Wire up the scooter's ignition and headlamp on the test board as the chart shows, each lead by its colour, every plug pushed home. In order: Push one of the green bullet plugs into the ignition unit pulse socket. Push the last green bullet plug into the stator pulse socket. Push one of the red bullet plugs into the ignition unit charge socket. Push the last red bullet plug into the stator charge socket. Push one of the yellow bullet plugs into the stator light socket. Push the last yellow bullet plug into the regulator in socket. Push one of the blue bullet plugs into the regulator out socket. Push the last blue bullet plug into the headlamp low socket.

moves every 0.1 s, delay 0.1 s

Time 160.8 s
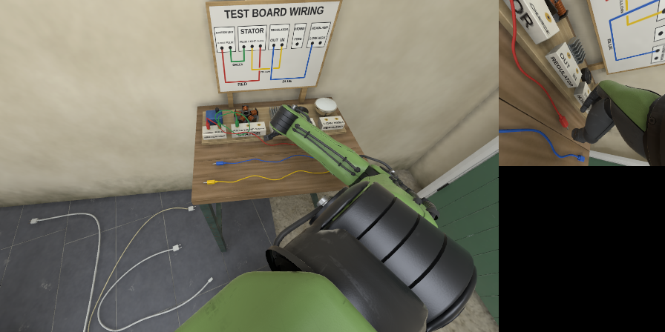C554 R552637382560580495508500600023t514520624i515574626m506544574r490540566e573606308

R500524500501500503500
R501527500501500503500i500494500
R500523500501500502500t500504500i500494500
R498519501500500502500t500503500i500494500
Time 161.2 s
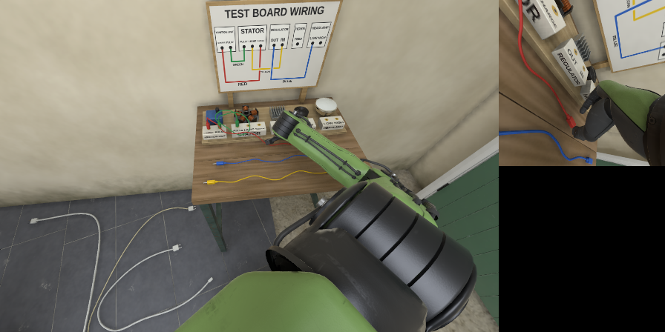C554 R553645382557582495508500600015t515526624i515567626m506544574r490540566e574608305

R498515501t500503500i500494500
Rt500504500i500494500
R497506500i501494500
Rt500504500i501493499
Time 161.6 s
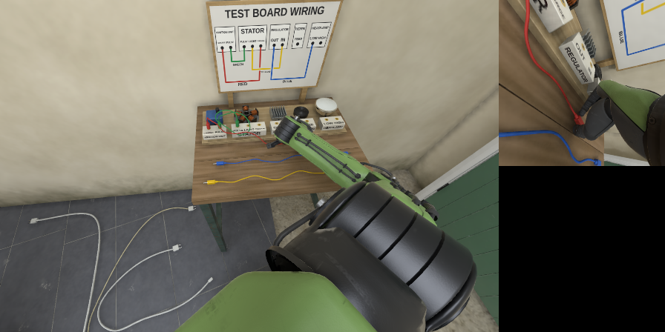C554 R554648382556583495508500600009t515529624i515563626m506544574r490540566e574608305

Rt500504500i501492499
Rt500504500i501492499
Rt500504500
Rt500504500i501493499
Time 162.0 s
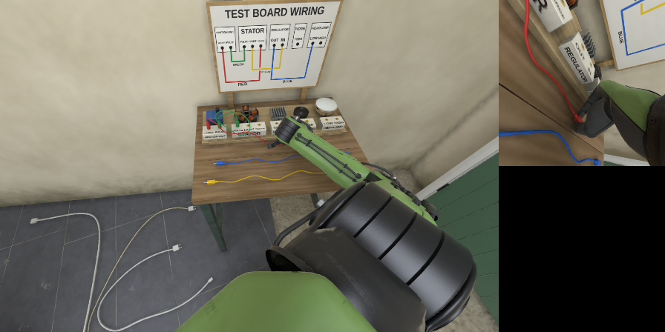C554 R554648382556583496508500600003t515533624i516558626m506544574r490540566e574608305

Rt500504498i501492497
Rt501509497i503486495m500500497r500500497
Rt501514495i503482493
Ri503484494m500500497r500500497
